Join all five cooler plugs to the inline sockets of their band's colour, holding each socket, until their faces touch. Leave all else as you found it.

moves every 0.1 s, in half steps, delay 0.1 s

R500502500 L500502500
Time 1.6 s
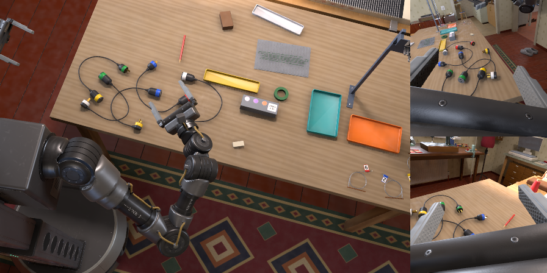C570 R489832408452507588579461546110e495853295 L368843451590507457458538418110e259814433

B500500496
B500500486
B500500472
R502502498 B500500458
L504502498 B500500446
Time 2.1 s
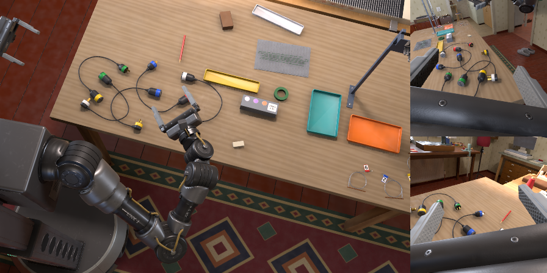C570 R494832399458507591582461541110e493853287 L377843451587507451452538421110e266814440

R502502496 B500500436
B500500428
L502502500 B500500423
R500504498 B500500422
B500500423
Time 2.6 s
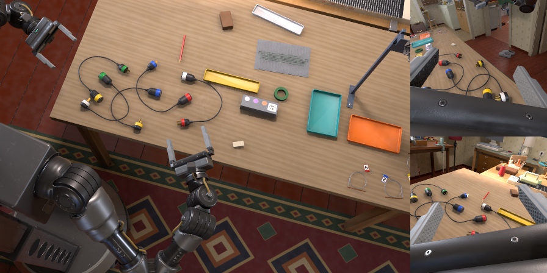C570 R508832364483507598590461519110e478853256 L408843445572507431434538436110e299814463

B500500427
B500500433
L498502500 B500500442
R500500502 B500500453
L498502502 B500500466
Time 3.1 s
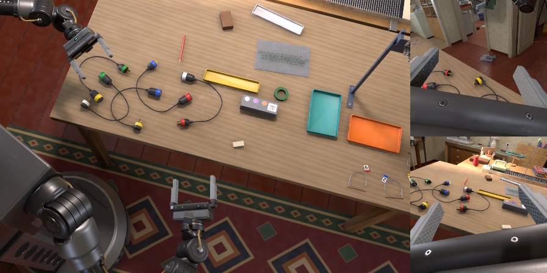C570 R513832332505507600592461498110e459853233 L434843433554507416421538452110e331814475

B500500481
R498502504 L496502502
L496502502
hold
hold
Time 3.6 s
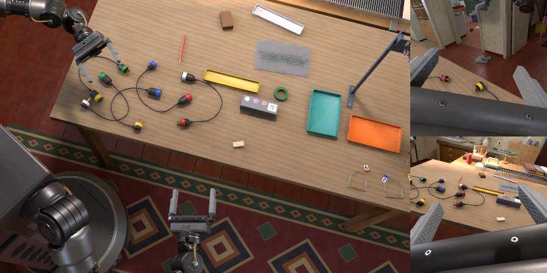C570 R513832327509507599592461495110e456853230 L437843431551507414419538455110e335814476

hold
R495498526502498510460 L498508498502498504460
R490494558503494522460 L494514498506496506460
R480492589503490534460 L494520498508496510460
R472494607500488540460 L494524498510494512460
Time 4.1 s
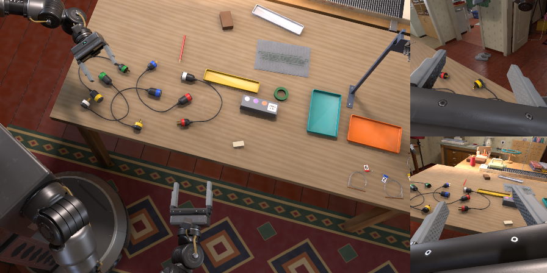C570 R510830340503507600597477499072e462854235 L436845430553513416419536454069e334813476

R463494617498486542460 L492528496511492514462
R455494620496486542500 L488534496513492517500
R445492616494486540500 L486538495515492519500
R439492616492484538500e579506587 L484542493515490519500
R434492609489484536500e576502595 L484546493515488521500
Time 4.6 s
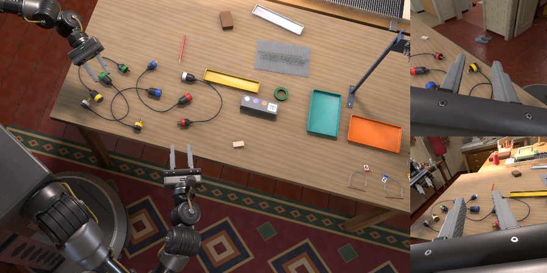C570 R497828370487510599599512512039e481856252 L433854429556530423418529451038e331809477

R428494607487482533500 L484548491517486521500
R418498603483482529500 L484548493517486521500
R412502599479484527500 L482550491517486521500
R406506590475484525500 L484550493517486521500
R401514584471484523500e547486636 L484550491517486521500
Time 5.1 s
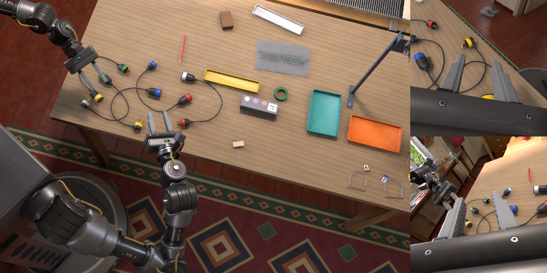C570 R478828392471520594591536520039e497855281 L429865427557549435419522445038e329808477

R395528576467486519500e534482641 L486550491517484521500
R395542566461490512500e535466632 L488548492517484521500
R398564550456494506500e544440610 L488546494519484521500
R411586534452498500500e544428596 L490540494517484519500
R435610511452506492500e539426578 L492534494515484517500
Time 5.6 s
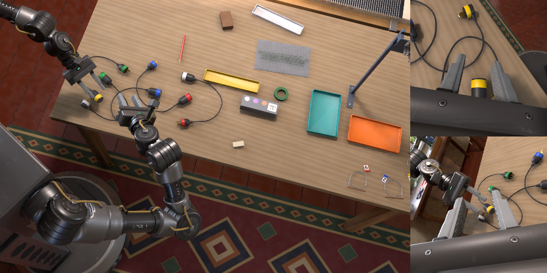C570 R453840407462546580586550512039e506846311 L426876425555568451424517437038e332808478

R464628495453512484500e535422565 L496530494515486515500
R503634478457520478500e530432543 L498526498514486513500
R531632469463524474500e521444533 L498522498512488512500
R552616462473524473500e512470512 L500516498510490510500
R562600462479524473500e510480502 L502512498510492506500
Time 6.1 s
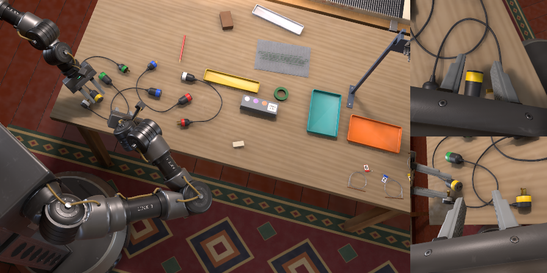C570 R454871402485575564593533482039e511833320 L426882424552578465429515431038e338807477

R557578468487520479500e504492492 L502510498508494506500
R545554480493514484500 L500508498504494504500
R522530489496506492500 L500506500502496502500
R508512496
hold
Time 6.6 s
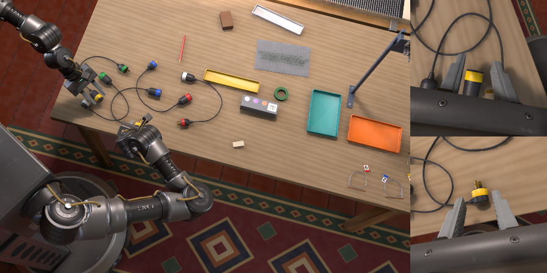C570 R463883398501580560593521471039e512833318 L426883424551581470432516428038e341807477

hold
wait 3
R500504500 L500504498
hold
hold
hold
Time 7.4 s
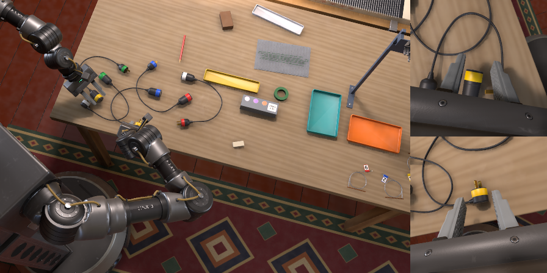C570 R463883398501580560593521471039e512833318 L426883424551581470432516429038e341807477

R500516504 L500522504
R498528510 L498540510500502502500
R495534514 L489546520
R497530514500502498500 L483536527
R498528510 L477526527
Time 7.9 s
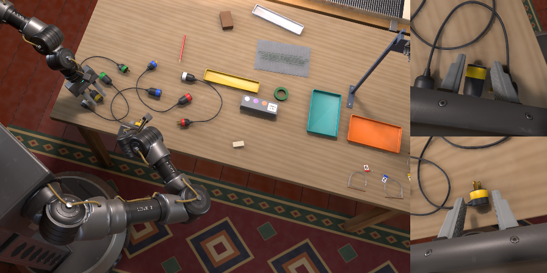C570 R463889400501580560593521470039e509838317 L424891427549581469431515429038e339811477

R496522506500500500500 L477514525
R500516504 L481506519
R500512504 L487504514
R500510502 L494504506
hold
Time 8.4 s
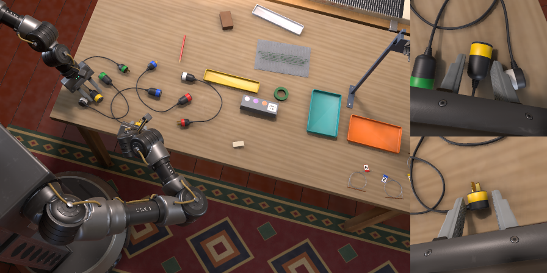C570 R462892401501580560593521470039e508841316 L420893431550581469431515429038e334812477

hold
R500502500500500500461 L500502500500500500462
hold
hold
hold
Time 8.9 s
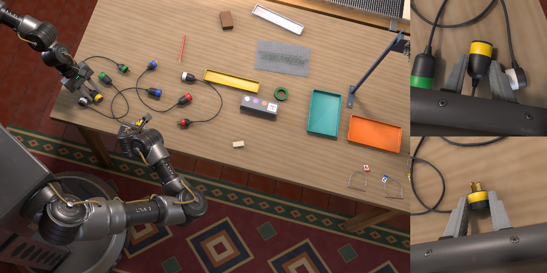C570 R462892401501580560593521470027e508841316 L420893431550581469431515429029e334812477

hold
hold
R498478502 L500494500
R496452504500504504500 L500488500e500482504
R492442508507520518500 L502480500
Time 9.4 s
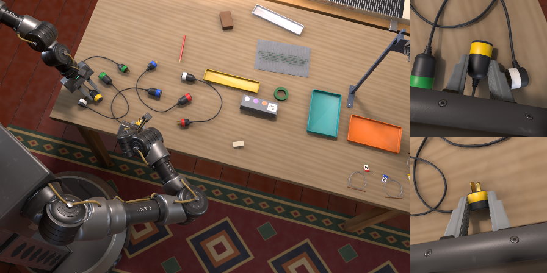C570 R462887402501580560593522470027e509838319 L420891432550581469431515429029e334810477

R490454506511538534500 L502476496
R492468506514546545500 L506470494498500500500
R494474506516546547500 L510468492494498500500
R494480506516546549500 L510470492486496501500
R492480506516544551500 L510474490480496501500
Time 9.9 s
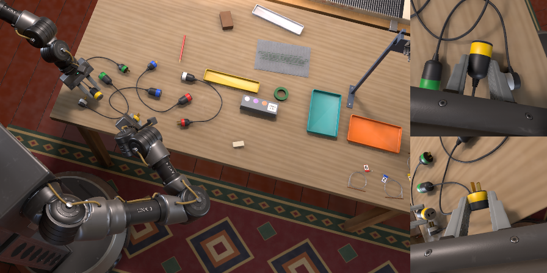C570 R460878403497572570558558443027e509839314 L422883430550579465432510427029e334806478

R492480506514542551500 L510478490476494503500
R492480506514542553500 L510482490476494503500
R494480506512540553500 L510484490476494503500
R494480506512538555500 L508484490476496503500
R494478508512538555500 L510484488476496505500
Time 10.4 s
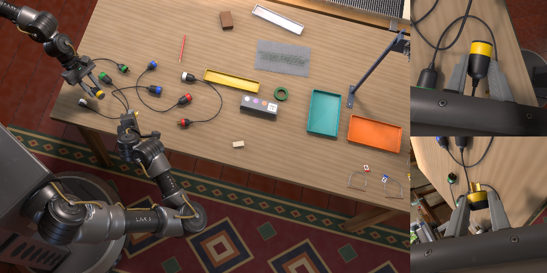C570 R458873405492563578509578438027e507845305 L424879428550573453435495424029e333807478

R494480506512536557500 L510484488474496505500
R496480506512534557500e489516466 L512484488476496505500
R496482506510532558500e487518469 L512484488476496505500
R496480506510530558500e485518473 L512486488476496507500
R496482506510530560500e483520471 L512486488476496507500
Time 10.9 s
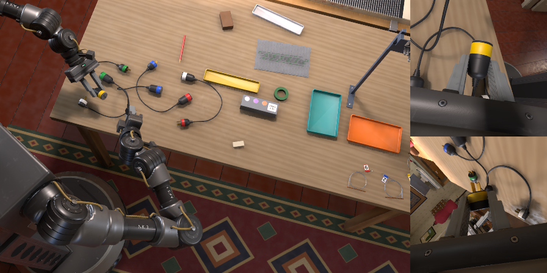C570 R457868406488551585452572450027e503850297 L427874425548563440439475425029e335809477

R496482506509528562500e483518473 L512486488476496507500
R496484506508526562500e481520475 L513486486476498507500
R496484504508526562500e481518477 L512486488476498507500
R496486504505524564500e481518479 L512486488476498509500
R498486504505522564500e481518479 L512488488476498509500
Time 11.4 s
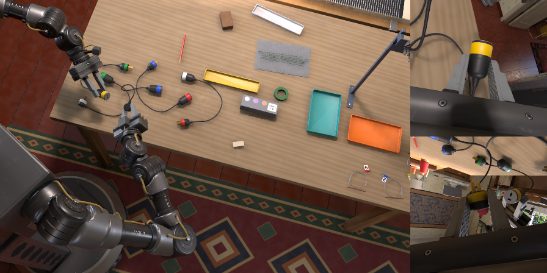C570 R456863408484538591411535469027e499855290 L430870422546552428443455431029e338811477

R498488506505520564500e483516481 L512488488476500509500
R498490506505518564500e483516483 L512488490478500509500
R498492504505516564500 L510488490478500509500
R498490504503514566500 L510490490478500511500
R496492504503512566500 L510490488476500511500
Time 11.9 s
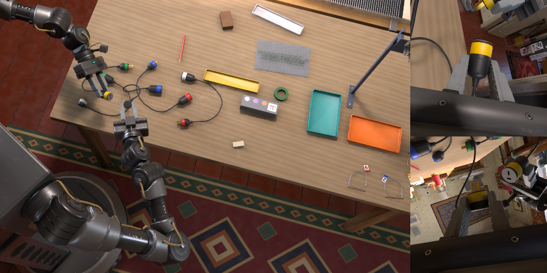C570 R455859409479524595404475485027e494859286 L434866419542539418448436443029e342815475

R496494504503510566500 L510492490478502511500
R498496504503510566500 L510494492478502509500
R498496504501508568500 L510494492480502509500
R496500502501506568500 L508494494482502509500
R496500502501502566500 L506494494486502507500
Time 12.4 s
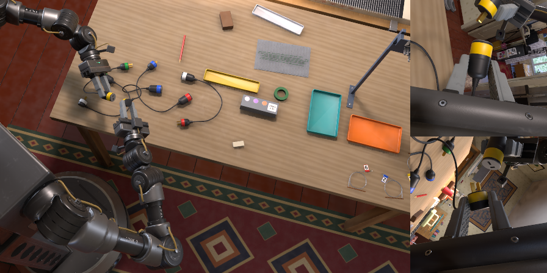C570 R454858410476510597434426491027e488864283 L436864418538527411453423457029e346819474

R496502504501502564500 L506496494488502508500
R494502504500500552500 L506496494490502506500
R492504504500500540500 L508498496
R496502502501500522500 L504500498496500502500
hold
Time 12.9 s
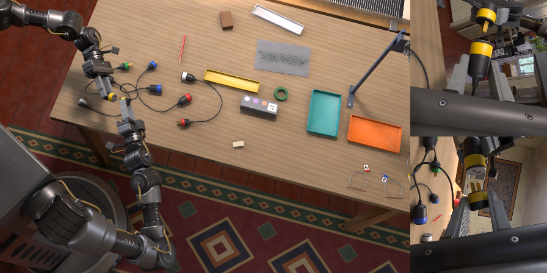C570 R453858411474501597464407491027e483867282 L438863417536522409456418462029e349821473

L500502500
hold
hold
R496502504492502506500 L504502498508498494500
R494502506488504510500 L506502494512494490500
R492500504490504508500 L506502494510496490500
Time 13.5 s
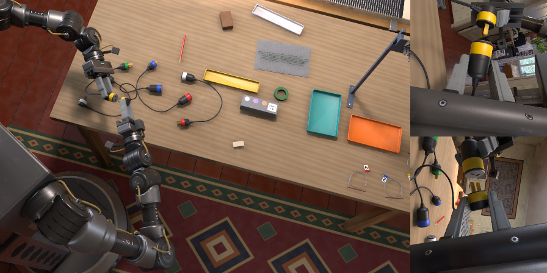C570 R453858411476504597467406495027e484868283 L438863416538525411454422458029e348821473

R494502502 L504502498504498496500
hold
hold
L500502498
hold
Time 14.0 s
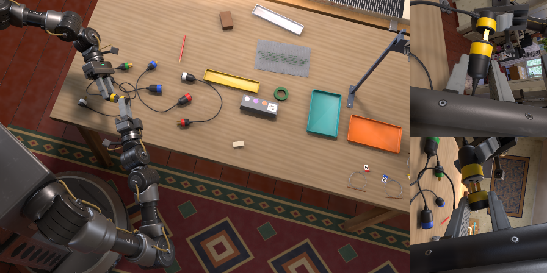C570 R452858412476506597468405497027e483868284 L439864416539526412453423456029e348821473

hold
hold
R500504500
R498504500 L502500498
R496504502 L504500498
R494504504 L506498496
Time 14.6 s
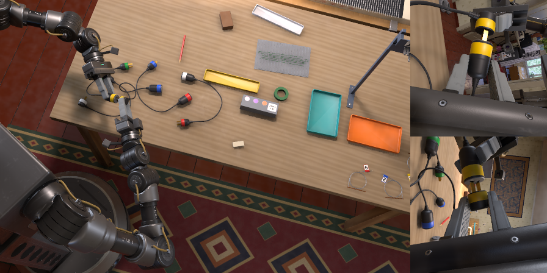C570 R451859412476505597468405497027e483868284 L439863416539526412453423456029e348821473

R492506504 L508498496
R488506506 L510498494
R484508505498498500500 L512496492498498498500
R484508507 L514496493
R480508507498496500500 L516494491498496496500
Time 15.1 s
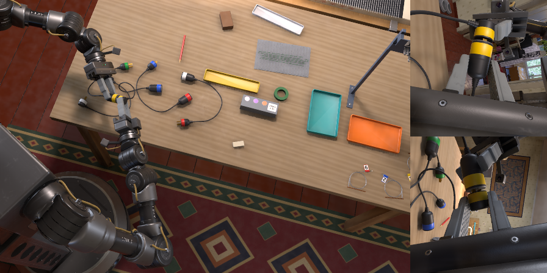C570 R450859413477506597467406498027e482869285 L441863415540526412454423456029e349821473

R478508507 L516494491
R480508505498494502500 L514494491
R484506503500494502500 L510496492
R490504500500496502500 L504498496500500498500
R494502500 L500500498
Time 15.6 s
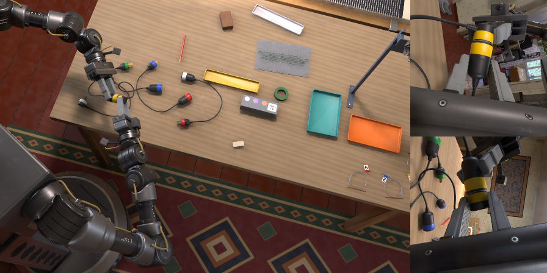C570 R450859413477506597467405498027e481869285 L441863415540527412454423456029e349821473

R500500498500498502500 L496502500500502498500
L496502502
hold
hold
R502502498500500500523
hold
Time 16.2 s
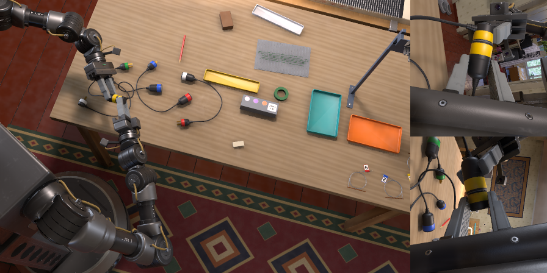C570 R450859413476506597468405498027e482869285 L441863415540526412453423456029e349821473

hold
hold
hold
hold
R500500494
R503500486
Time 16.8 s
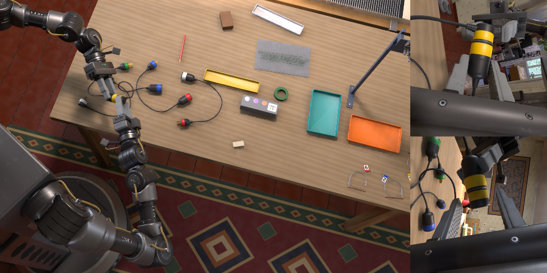C570 R450859412476506597468405498050e482869285 L441863415539526412453423456029e349821473

R505500474 L500506500504500498500
R509500468 L500514500510498496500
R514500463 L500520500520498493500
R514500461 L500524502532498489500
R514500463e516476461 L502526504543498488500e500460512
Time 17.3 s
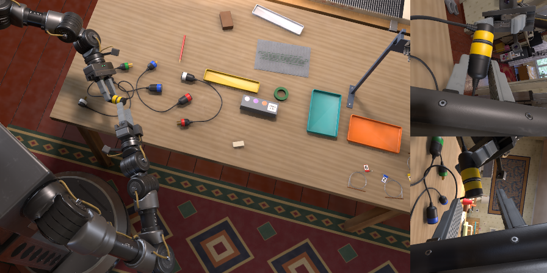C570 R453858403476506597468405498050e484866276 L441867416542539418450435443029e349818473

R515502469e515476467 L500532504549500488500
R515502477 L502534506551502488500
R515500483 L502538506555504488500
R510502488 L502540506555506488500
L500540504554508490500
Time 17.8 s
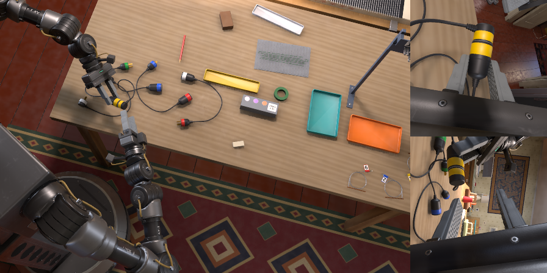C570 R456858398476506597468405498050e487861270 L441875417546564439444467424029e352809475

L500544504554508494500
L502544504554510496500
L502552504544510498500
L502558502526506499500
L500556500510502500500
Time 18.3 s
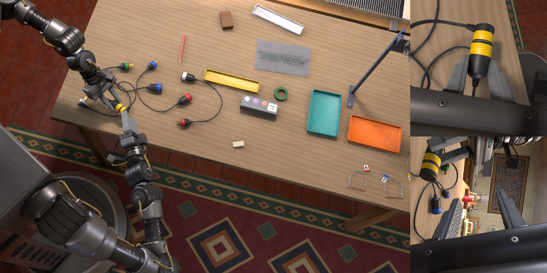C570 R456859398476506597468405498050e487861269 L442887418544582464437500422029e361808473

L498544502
L500526502
L500514500
L498508498
L498506498
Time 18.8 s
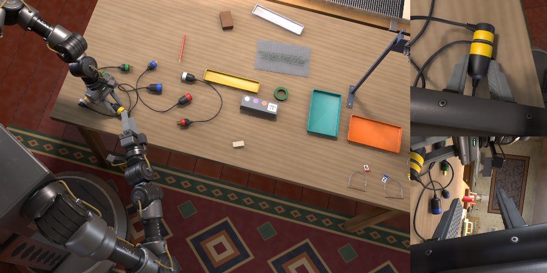C570 R456858398476506597468405498050e487861269 L442892418545582465437501422029e361812472

hold
hold
L498506498500500500513
hold
hold
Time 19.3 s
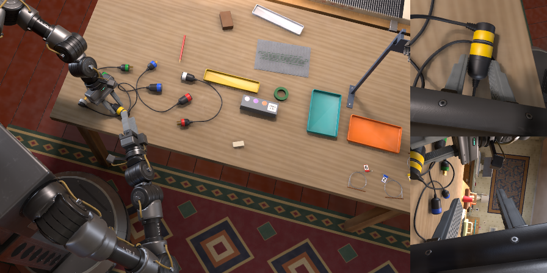C570 R456859398476506597468405498050e487861269 L441893418545582465437501422042e361812472

hold
L500500498
hold
hold
hold
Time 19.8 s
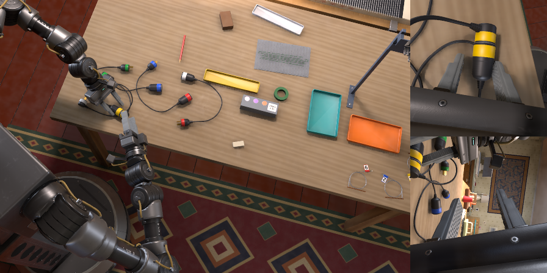C570 R456858398476506597468405498050e487861269 L441893418545582465437501422042e361812472

hold
hold
R497506514495494486491 L500486504
R495510530489486470500 L498468506
R490514550484474453500 L497450516
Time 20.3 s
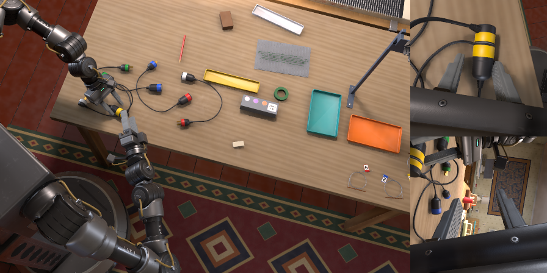C570 R456859401473511596459409499050e490860274 L441889418545582465437501422042e361810473

R486520561482466443500 L495442526500498502497e487446514
R485522573481458435500 L496436544502492502500e481436515
R485524577481450433500 L498440560506482500500
R485526579483444435500 L501450576508472500500
R483528577485442437500 L504464588510466500500
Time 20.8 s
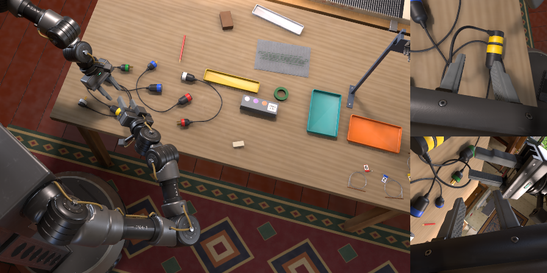C570 R452864419455543578420442485041e505848308 L441875430548584473447503416039e355797476

R483528573486438443500 L506482594510462498500
R483528569488434447500 L508498596510460496500
R486528561490430454500 L510516592508458494500
R484528551492428458500 L513528587510458494500
R488526538493430466500 L509540568508464492500
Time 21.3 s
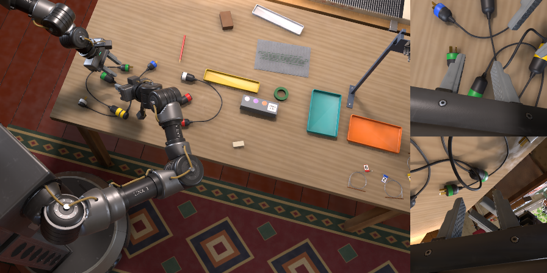C570 R447871435444571543424476440041e502826347 L443875453555583498479511403039e350797477

R491524526495436472500 L508544548508470492500
R495520514497450480500 L505544526504480496500
R496514506499464486500 L506534510502490498500
R498508500498480494500 L504520502502496498500
R500504500
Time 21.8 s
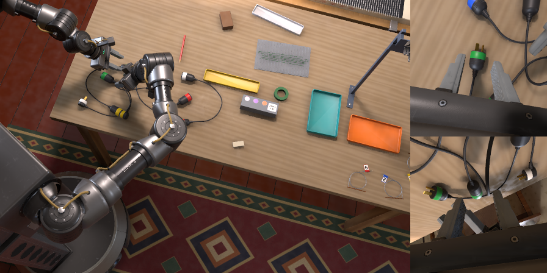C570 R446875439444581518450484415041e491812366 L444883461557581510495515401039e350804476

hold
R500502500
hold
L504510500e508496498
L510528502
L512540502
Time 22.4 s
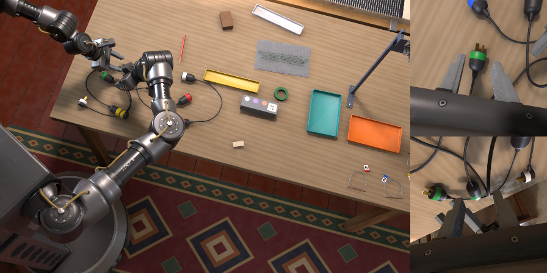C570 R446875439444581518450484415041e491812366 L445885461558581510495516401039e351805476

L512542502
L510532502
L508524502
L504516500
hold
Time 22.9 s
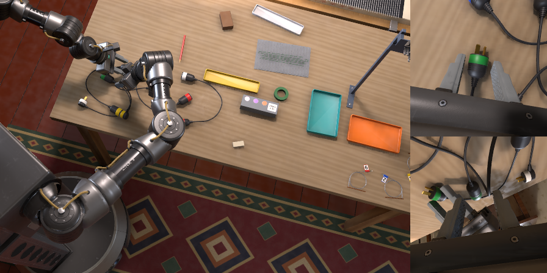C570 R446875439444581518450484415041e491812366 L447893461557581510495516401039e353810475

hold
L500502500500502498461
hold
L500502500500500500500
hold
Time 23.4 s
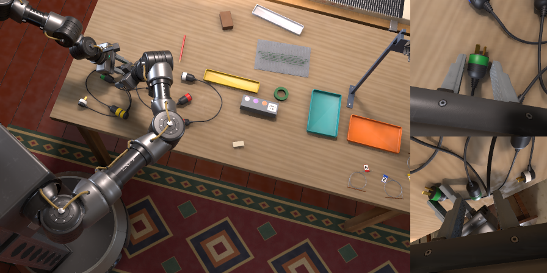C570 R446875439444581518450484415041e491812366 L447893461558581510494516401027e353810475

hold
hold
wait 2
L498478502
L496456508
L487436522
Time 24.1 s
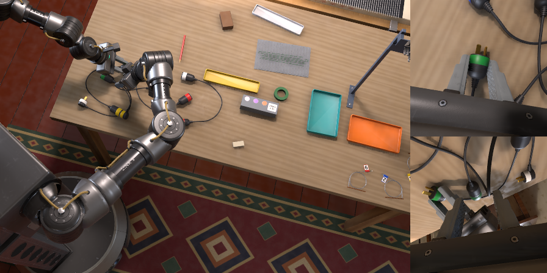C570 R446875439444581518450484415041e491812366 L447890462558581510494516401027e352807475

R496500502 L479440535
R483494515 L472462555
R467492531500500498500 L473488565
R452512544 L486514551
R448536546 L501526530
